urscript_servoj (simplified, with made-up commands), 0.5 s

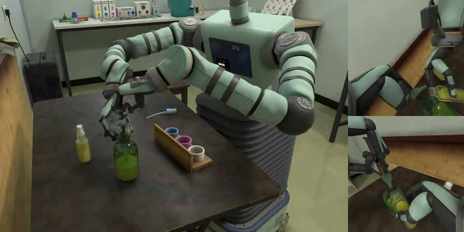R joints 88 42 -62 86 -124 56 -112, 637 39 842, -19 70 -69, 97 2 -24, 25, tips 11 19 104, 18 56 106, 3 57 106. L joints 76 49 -36 102 70 -76 52, 660 83 918, 29 -17 -94, -82 47 -34, 0, tips 18 -37 68, 14 -40 105, 5 -37 63. Torso joints 118. Base. Camera 971 663 1235, -57 -69 -44, -77 64 -1
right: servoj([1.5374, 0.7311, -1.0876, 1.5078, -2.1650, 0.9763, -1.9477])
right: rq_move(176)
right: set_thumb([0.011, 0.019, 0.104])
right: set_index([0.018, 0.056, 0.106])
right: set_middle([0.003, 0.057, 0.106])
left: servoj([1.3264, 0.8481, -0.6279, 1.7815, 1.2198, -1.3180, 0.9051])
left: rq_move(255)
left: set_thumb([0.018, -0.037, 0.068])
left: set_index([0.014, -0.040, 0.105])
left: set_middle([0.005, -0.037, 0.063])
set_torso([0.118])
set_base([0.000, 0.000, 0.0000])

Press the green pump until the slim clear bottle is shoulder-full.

right: servoj([1.5369, 0.7316, -1.0876, 1.5090, -2.1648, 0.9762, -1.9477])
right: rq_move(222)
right: set_thumb([0.014, 0.049, 0.094])
right: set_index([0.017, 0.036, 0.099])
right: set_middle([0.004, 0.045, 0.102])
left: servoj([1.3259, 0.8483, -0.6281, 1.7825, 1.2198, -1.3184, 0.9060])
left: set_thumb([0.019, -0.037, 0.068])
left: set_index([0.014, -0.041, 0.105])
left: set_middle([0.005, -0.036, 0.063])
set_base([0.000, 0.000, 0.0005])
